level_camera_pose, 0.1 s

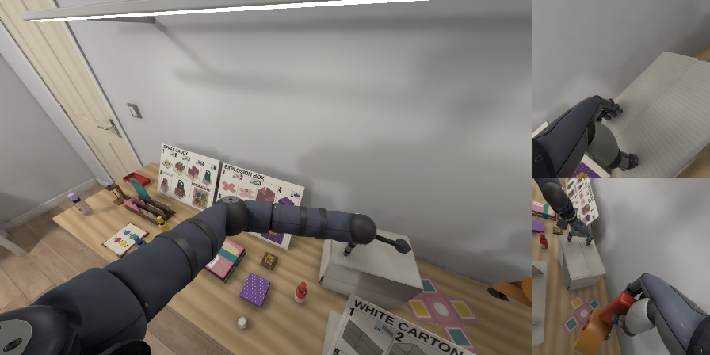R 624 297 164, 3 100 -9, -35 10 93, 16, tips 14 31 124, 17 62 125, 4 62 125, -12 54 122, -27 57 109. L 285 556 341, 0 100 0, -47 1 -88, 79, tips 15 0 124, 21 -94 125, 4 -95 125, -12 -95 121, -28 -95 107. Base. Camera 1564, 0 63 78, 100 0 0
R656574291503600491465510593016t500500500i500500500m500500500r500500500l500500500 L571639335500600500453501412079t500500500i500500500m500500500r500500500l500500500 B500500500

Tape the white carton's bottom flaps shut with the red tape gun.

R653573296505599490452511587001t505535484i502477490m500489496 L571641336500600500453500411084t503503500m500494500l500499500
